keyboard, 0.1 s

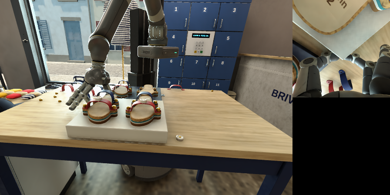R -237 275 613, -11 99 -9, -76 -14 -64, 7, tips 0 -17 158, 30 117 163, 0 14 160, -30 117 163. Base. Camera 284, 1 36 93, 100 -3 0

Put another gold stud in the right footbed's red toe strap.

> x7 thumb 0 1 -1 index 0 -1 1 middle 0 -1 -1 ring 0 -2 2
